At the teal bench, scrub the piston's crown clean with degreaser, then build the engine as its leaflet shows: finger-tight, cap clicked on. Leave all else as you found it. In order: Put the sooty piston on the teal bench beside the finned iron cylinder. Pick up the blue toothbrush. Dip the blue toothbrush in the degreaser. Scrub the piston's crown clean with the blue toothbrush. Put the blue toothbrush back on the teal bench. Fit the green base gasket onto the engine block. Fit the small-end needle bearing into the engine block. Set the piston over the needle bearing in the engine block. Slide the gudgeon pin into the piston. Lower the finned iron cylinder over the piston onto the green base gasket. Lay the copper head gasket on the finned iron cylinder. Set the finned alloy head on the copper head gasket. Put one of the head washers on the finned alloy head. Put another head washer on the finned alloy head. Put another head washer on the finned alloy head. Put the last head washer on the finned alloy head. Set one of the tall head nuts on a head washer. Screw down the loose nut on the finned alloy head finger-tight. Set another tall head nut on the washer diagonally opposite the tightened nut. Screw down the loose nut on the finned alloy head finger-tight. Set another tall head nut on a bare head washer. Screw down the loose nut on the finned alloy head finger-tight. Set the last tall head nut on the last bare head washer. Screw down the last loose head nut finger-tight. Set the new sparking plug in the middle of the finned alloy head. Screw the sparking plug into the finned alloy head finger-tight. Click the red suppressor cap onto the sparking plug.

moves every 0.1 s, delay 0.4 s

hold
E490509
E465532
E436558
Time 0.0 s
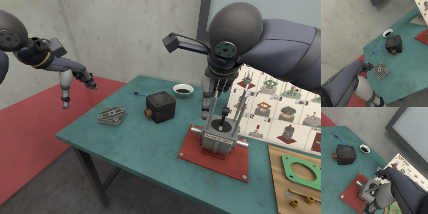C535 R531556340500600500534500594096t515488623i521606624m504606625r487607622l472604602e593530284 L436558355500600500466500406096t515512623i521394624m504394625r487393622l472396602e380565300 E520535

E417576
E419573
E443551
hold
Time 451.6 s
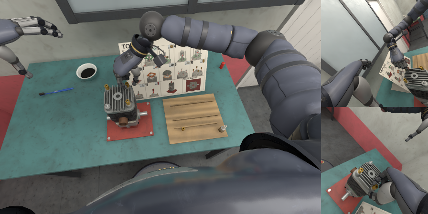C563 R470616337500600500408500461009t516531624i515568626m506544574r490540566l478539559e568572334 L419575332529591530437542435096t515523617i521384617m504383619r488382615l472386594e364570234 E484563

R501500503i501494499e500496501
R499500507i501493499
R500501510i501492498
R502501511
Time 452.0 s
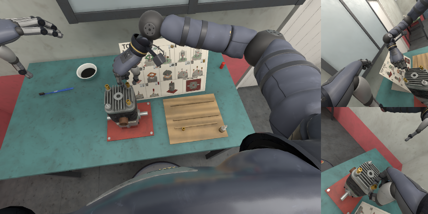C563 R470616337500600500408500461010t515530624i515567626m506544574r490540566l478539559e568572334 L419575332530591530437542435096t515523617i521384617m504383619r488382615l472386594e364570234 E484563

R504501510i501491498
R505500508i501490498
R497500500i501491498
R481500489i501493498
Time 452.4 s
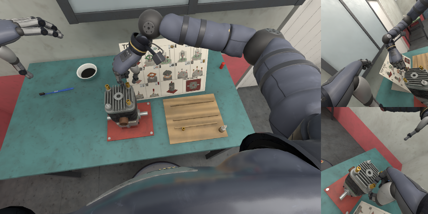C563 R469616340500600500408500461011t515530624i515568626m506544574r490540566l478539559e568572335 L419575332530591530437542435096t515523617i521384617m504383619r488382615l472386594e365570234 E484563

R477500484i500497499
R488499487i499500500
R500499491i499505501
R504500491i499506501
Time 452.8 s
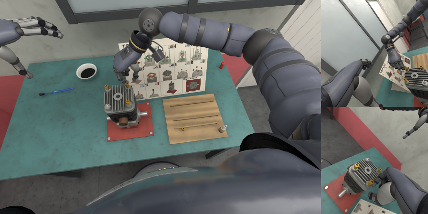C563 R468616341500600500408500462006t515530624i516559624m506544574r490540566l478539559e566572335 L419575332529591530437542435096t515523617i521384617m504383619r488382615l472386594e364570233 E484563

R502500490t504505499i499505501
R499500490t506506499
R496500489t507508499
R495500490t506510499
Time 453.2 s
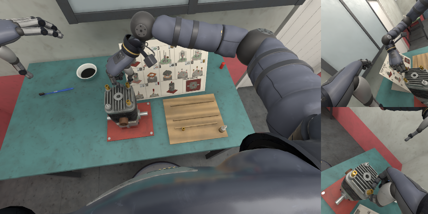C563 R464616337500600500408500462011t511526625i516560624m506544574r490540566l478539559e563572335 L419575332530591530437542435096t515523617i521384617m504383619r488382615l472386594e364570233 E484563

R499500495t503510498
R508500501t500504499
R511500508t497498500
R508500513t497496501
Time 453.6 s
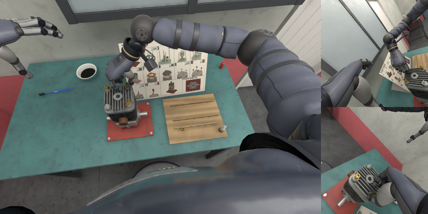C563 R464616333500600500408500462012t517527625i515563625m506544574r490540566l478539559e563573335 L419575332529591530437542435096t515523617i521384617m504383619r488382615l472386594e364570234 E484563

R503500512
R500500506
Rt499499500
hold
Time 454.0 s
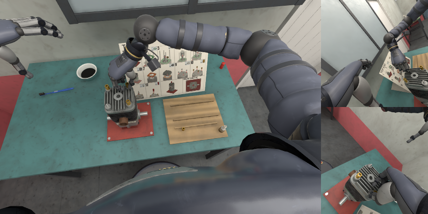C563 R467616335500600500408500462006t517532624i515563625m506544574r490540566l478539559e565573335 L419575332530591530437542435096t515523617i521384617m504383619r488382615l472386594e364570233 E484563

hold
hold
R499499501500494500500
R499499501500489500500e493498502
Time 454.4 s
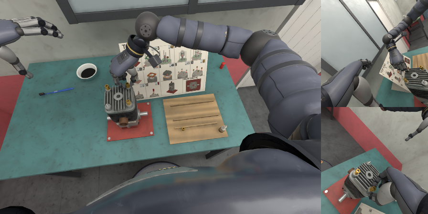C563 R467616337500600500408500462008t515530624i515563625m506544574r490540566l478539559e566573335 L419575332530591530437542435096t515523617i521384617m504383619r488382615l472386594e364570233 E484563

R499500501500487500500
R500500500500487500500
R500499500500492500500
R501499500500497500500
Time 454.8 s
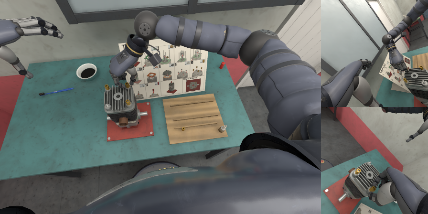C563 R467616337500600500410500456009t515530624i515563625m506544574r490540566l478539559e565573335 L419575332529591530437542435096t515523617i521384617m504383619r488382615l472386594e364570234 E484563

R500500500
hold
Rt500504500i500497500
Rt500505500i500496500
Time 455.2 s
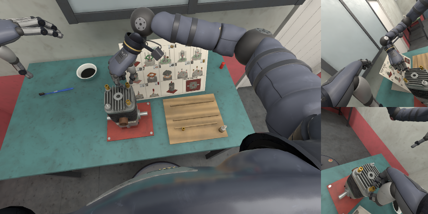C563 R467616337500600500417500444009t515530624i515563625m506544574r490540566l478539559e562572335 L419575332530591530437542435096t515523617i521384617m504383619r488382615l472386594e364570233 E484563

Rt500505500
Rt500505500i500496500
Rt500499500i500496501
Rt500502500i500499500
Rt501513496i502489496m500500499r500501499l501500499
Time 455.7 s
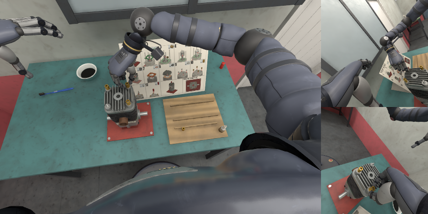C563 R467616337500600500417500444004t515533624i516560625m506544574r490540566l478539559e561572335 L419575332530591530437542435096t515523617i521384617m504383619r488382615l472386594e364570233 E484563

Rt503525490i504479490m500500497r500500497l501500497
Rt504532485i506472485
Rm500500497r500500497l500500497
R500499500500503500500t504531486i506472486m500500497r500500497
R500499500500516500500m500500497l500501498
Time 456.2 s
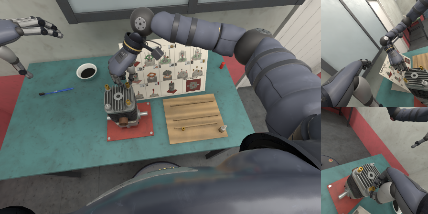C563 R467616337500600500417500444002t515534625i516558626m506544574r490540565l479539559e561572336 L419575332530591530437542435096t515523617i521384617m504383619r488382615l472386594e364570234 E484563

R500500500500529500500m500500497r500500497l501501498
R501500500500536500500e521494498
R500499500500538501500m500500497r500501497l500501498
R500499500500538501500
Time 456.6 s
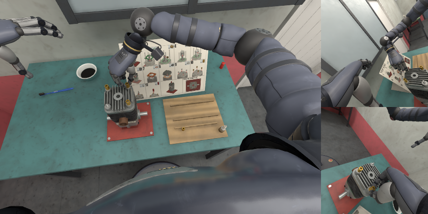C563 R467616337500600500417500445000t515536624i516557625m507544570r491540561l479539555e562572335 L419575332530591530437542435096t515523617i521384617m504383619r488382615l472386594e364570233 E484563

R500500499500538500500m500500497r499501498l500501498
R500500499499538500500
R499499500499538500500
R499499500500538500500t507530486m500501498r500502499l500500499
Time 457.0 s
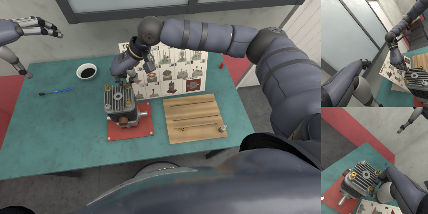C563 R467616338500600500400500490000t514536624i516557625m507544567r491540559l479541553e569571335 L419575332530591530437542435096t515523617i521384617m504383619r488382615l472386594e364570234 E484563

R500499500501536500500
R500499501500523500500
Rt510530486
hold
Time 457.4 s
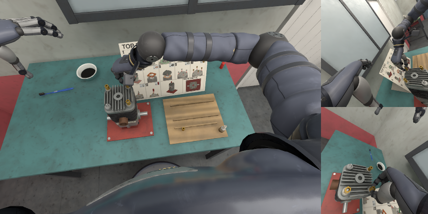C563 R467616337500600499410500544000t512536624i516557625m507544564r490541557l479542551e569574333 L419575332530591530437542435096t515523617i521384617m504383619r488382615l472386594e364570234 E484563

hold
R500499500t506516494i503486494
Rt499500500i500499500
Rt499499500i499501500
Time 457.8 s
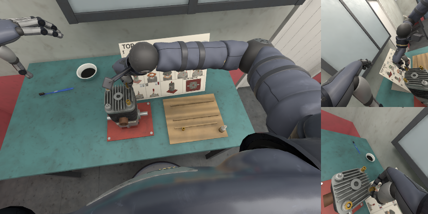C563 R467616337499600499430500572000t511536624i516557625m507545562r490543556l478542551e565578333 L419575332530591530437542435096t515523617i521384617m504383619r488382615l472386594e364570234 E484563

Rt500498500i499503500
Rt500497499i499503499
Rt502493500i500508500m500500502r500499502l500499501
Rt503494500i499507500m500497504r500497503l500499503
Rt504497500i500504500m500499505r500498506l501498506
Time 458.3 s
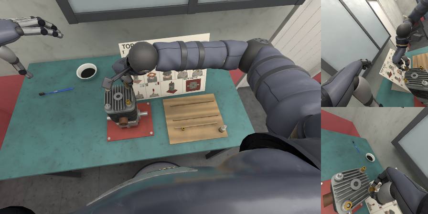C563 R467616337499600500430500571003t510533624i516558625m507545562r490543556l478542551e564578333 L419575332530591530437542435096t515523617i521384617m504383619r488382615l472386594e364570233 E484563

Rm500498505r500499504l500500504
Rm499500507r500500503l500500502
Rr500500502l500500502
Rm500501504r500500502
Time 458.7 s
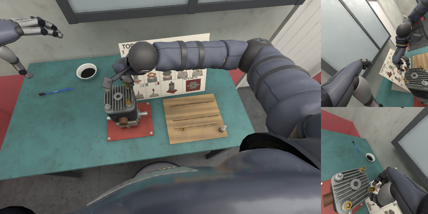C563 R467616337499600500430500572012t512528624i515565625m507544564r490541558l478541552e564578333 L419575332530591530437542435096t515523617i521384617m504383619r488382615l472386594e364570233 E484563

Rr500500502
Rr500500502l500500502
Rm500500501r500500502
R500500500500498500500
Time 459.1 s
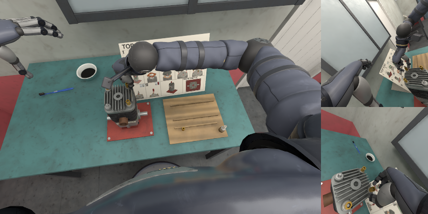C563 R467616337499600499430500572012t514527624i516566625m506543572r490540562l478540556e564578333 L419575332530591530437542435096t515523617i521384617m504383619r488382615l472386594e364570234 E484563

R500500500500494500500
R501500500501488500500l501499501
R501500500501480500500
R501500500500473500500
R500500500500470500500
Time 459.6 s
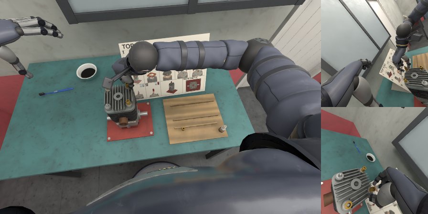C563 R467616337500600499428500570012t514527624i516566625m507543574r490540566l478540559e564578333 L419575332530591530437542435096t515523617i521384617m504383619r488382615l472386594e364570234 E484563

R500500501500469500500
R500500500500468500500
R500499500500468500500
R500500500500468500500
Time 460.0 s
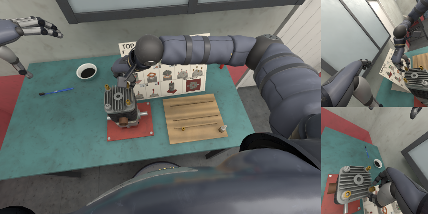C563 R467616337500600500410500544012t514527624i516566625m507543574r490540566l479539560e569575333 L419575332530591530437542435096t515523617i521384617m504383619r488382615l472386594e364570234 E484563

R500500500500468500500
R501500500500468500500
R500500500500471500500
R500500500500476500500
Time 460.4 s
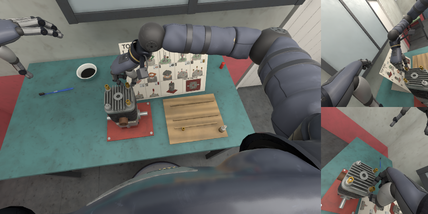C563 R467616337500600500400500498012t514527624i516566625m507543574r490540566l479539560e570571334 L419575332530591530437542435096t515523617i521384617m504383619r488382615l472386594e364570234 E484563

R500500499500484500500
R500500499500493500500
hold
hold
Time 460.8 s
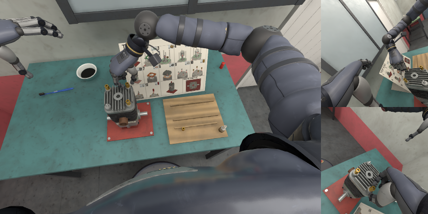C563 R467616337500600500410500456012t514527624i516566625m507543574r490540566l479539560e565570335 L419575332529591530437542435096t515523617i521384617m504383619r488382615l472386594e364570233 E484563

R501500501500500500500
hold
R500500500t501503501i500497501
hold
Rt501504500i500496500
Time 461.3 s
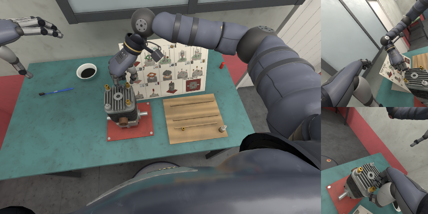C563 R467616337500600500415500447012t514527624i516566625m507543574r490540566l479539560e562571336 L419575332530591530437542435096t515523617i521384617m504383619r488382615l472386594e364570234 E484563

Rt500505500i500494500
Rt500505500i500494500
Rt500504500i501494500
Rt500500499i501493500
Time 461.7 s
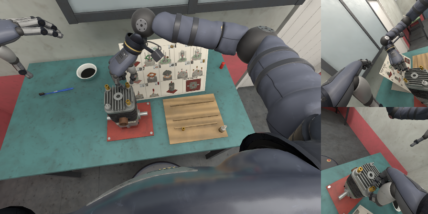C563 R467616337500600500415500447009t515529625i516564626m507543574r490540566l479539560e563571336 L419575332530591530437542435096t515523617i521384617m504383619r488382615l472386594e364570233 E484563

Rt501511496i502488496m500500499r500500499l500500499
Rt502523491i504478489m500500497r500500497l500500497
Rt504532486i506470483l501500497
Ri506471484m500500497r500500497
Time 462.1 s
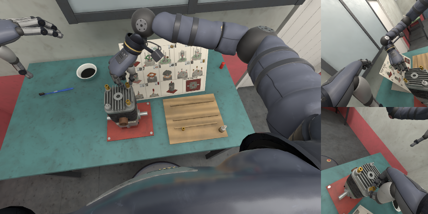C563 R467616337500600500415500447003t515533625i516559626m507543574r490540566l479539560e562571336 L419575332530591530437542435096t515523617i521384617m504383619r488382615l472386594e364570233 E484563

Ri506472485m500500497r500500497l501501497
R501499500500505500500m500500497e504495501
R501499500500513500500m500500497r500500497l500500498
R500499500500519500500i506471485m500500497r500500497l500500498
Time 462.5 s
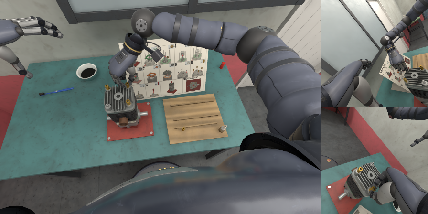C563 R467616337500600500415500447000t515535624i516556625m507543572r490540563l479539557e563571336 L419575332530591530437542435096t515523617i521384617m504383619r488382615l472386594e364570233 E484563

R500499500500521500500
R500499501500521500500m500500497r499501498l500501498
R500499501500521500500
R500499501500521500500
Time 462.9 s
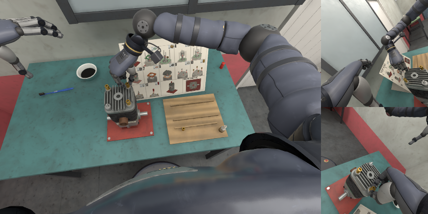C563 R467616337500600500411500454000t514535624i516557625m507544568r491540560l479540555e565570336 L419575332530591530437542435096t515523617i521384617m504383619r488382615l472386594e364570234 E484563

R500499501501522500500t510529487m500501498r500501499l500501499
R500499502501522500500
R501499502500521500500
R501499502500517501500t512530486i505472485r500502499l500501499
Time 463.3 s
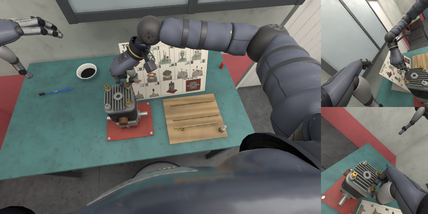C563 R467616337501600500401500484000t511536623i516556625m507544565r490540557l479540552e569569335 L419575332530591530437542435096t515523617i521384617m504383619r488382615l472386594e364570234 E484563

hold
hold
Rt514530487
hold
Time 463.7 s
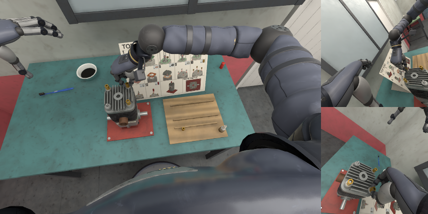C563 R467616337500600500401500515000t510536623i517556625m507545563r490541557l478541551e571570335 L419575332530591530437542435096t515523617i521384617m504383619r488382615l472386594e364570234 E484563

R500500500500500500500
hold
Rt515530486i505473486
hold
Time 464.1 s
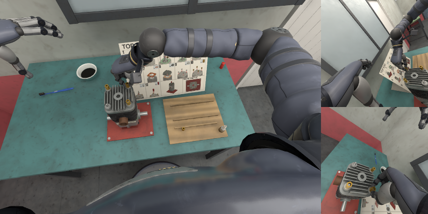C563 R467616337499600500402499522000t510536623i517556625m507545563r490543556l478542551e571570334 L419575332530591530437542435096t515523617i521384617m504383619r488382615l472386594e364570234 E484563

Rt510519494i503483493
Rt501504499i501497499
Rt499499500i499501500
R500500499t499497500i498502500
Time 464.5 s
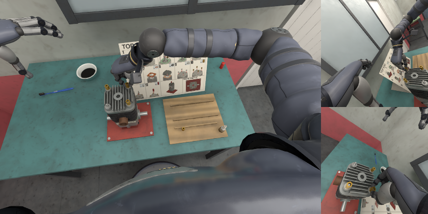C563 R467616337499600500402499522000t510535624i517556625m507545563r490543556l478542551e571571334 L419575332530591530437542435096t515523617i521384617m504383619r488382615l472386594e364570234 E484563

Rt500497500i499503500
Rt501494500i499505500m500500502r500499501l500499501
Rt503494500i498508499m500499506r500499502l501497503
Rt504496500i499505499m500499506r500498506l501498505
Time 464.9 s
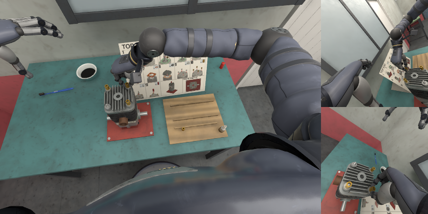C563 R467616337499600500402499522002t510534624i518558626m507545563r490543556l478542551e571571334 L419575332530591530437542435096t515523617i521384617m504383619r488382615l472386594e364570233 E484563

Ri499503500m500500503r500499504l500499503
Rm500500502r500498504l500501504
Rm500500502r500498503l500500503
Rr500499503
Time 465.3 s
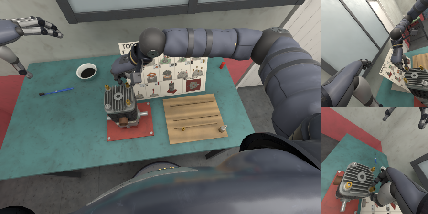C563 R467616337499600500402499522010t511528624i516563625m507544566r490542557l478541552e571571334 L419575332530591530437542435096t515523617i521384617m504383619r488382615l472386594e364570233 E484563

Rm499500502r500500502l500500502
Rt501501501m499500502
Rm500500502r500501502l501500501
R500497500m500500502l501499501 L501497496500502500500
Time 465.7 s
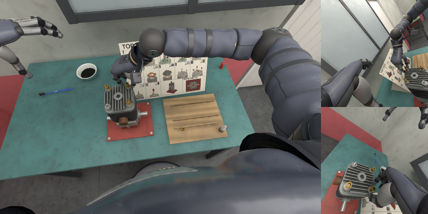C563 R467616337499600500402499522013t514527624i515567625m507544570r490539563l478540557e571571334 L419575332530591530437542435096t515523617i521384617m504383619r488382615l472386594e364570234 E484563

R500491500500500499500m500500502 L504489486501505500500
R504484499 L507482476501509500500
R511478495 L509476467500513500500
R523477491500498500500 L510473465499514500500
R536480487500497500500 L510475469500512500500
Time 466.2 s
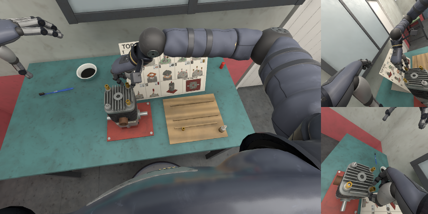C563 R467616337499600500402500522012t515527625i515567625m506543573r490540566l479540559e571570334 L420575331530591530436542436096t515523617i521384617m504383619r488382615l472386594e364569233 E484563

R544492484500496500500 L508482477500510500500
R543509484500496500500 L504491488
R539527485500496499500
R535539486499496499500
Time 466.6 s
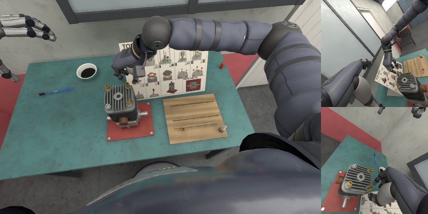C563 R472608335500600500402500521012t515528625i515567625m506543574r490540566l479539560e576566334 L423565319534590525427543447096t515523617i521384617m504383619r488382615l472386594e363565229 E484563

R533544487499496500500e532507475
R533546487500496500500
R534546487500496500500
R534547487500496500500
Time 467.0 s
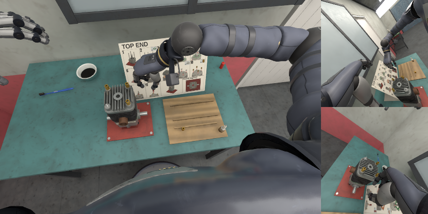C563 R489610329500600501401500515012t515528625i515567625m506543574r490540566l479539560e593566326 L425560313536590523422543454096t515523617i521384617m504383619r488382615l472386594e362564228 E484563

R533547488500496499500
R532547488500496499500
R531547488500496500500
R532547488500496500500
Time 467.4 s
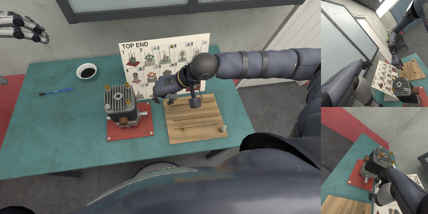C563 R504630323500600500400500510012t515528625i515567625m506543574r490540566l479539560e606569315 L425560313536590522422543454096t515523617i521384617m504383619r488382615l472386594e362564228 E484563

R529544489500496500500
R521537492500497500500
R512526495
R505513498
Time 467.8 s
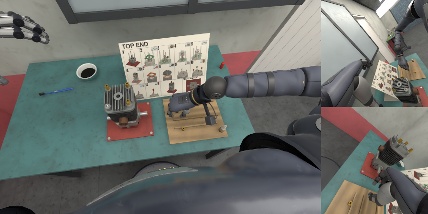C563 R518650318501600500400501504012t515528625i515567625m506543574r490540566l479539560e614571306 L425560313536590522422543454096t515523617i521384617m504383619r488382615l472386594e362564228 E484563

hold
hold
hold
hold
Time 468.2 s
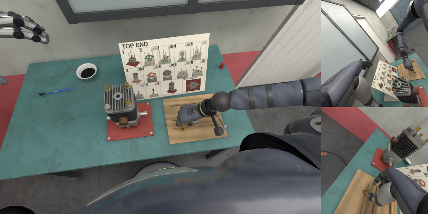C563 R527666314501600500400501499012t515528625i515567625m506543574r490540566l479539560e615573303 L425560313536590522422543454096t515523617i521384617m504383619r488382615l472386594e362564228 E484563

R499503500500499500500
R498508500
R498513500
R500516499
R500516499
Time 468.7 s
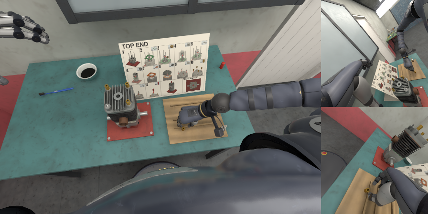C563 R527667314501600500400501499012t515528625i515567625m506543574r490540566l479539560e615573303 L425560313536590522422543454096t515523617i521384617m504383619r488382615l472386594e362564228 E484563

R500513500500500501500
R500508500
R500505500500500500500
hold
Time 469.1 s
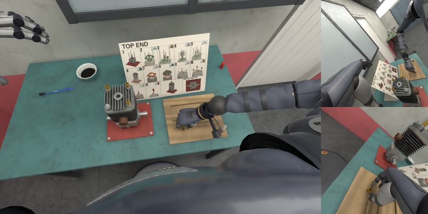C563 R527673314501600500400501499012t515528625i515567625m506543574r490540566l479539560e613576304 L425561313536590522422543454096t515523617i521384617m504383619r488382615l472386594e362564228 E484563

hold
hold
Rt500506500i500495500
hold
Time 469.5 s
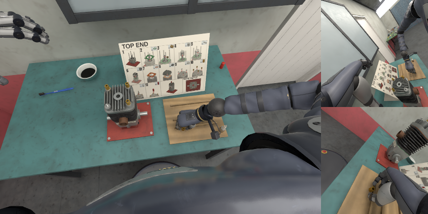C563 R527676314500600500400500498012t515528625i515567625m506543574r490540566l479539560e611578304 L425560313536590522422543454096t515523617i521384617m504383619r488382615l472386594e362564228 E484563

Rt500506500i500495500
Rt500506500i500494500
Rt500506500
Rt500503499i500498499
Rt500506497i501494497m500500499r500500499l500500499
Rt501507497m500500497r500500497l500500497
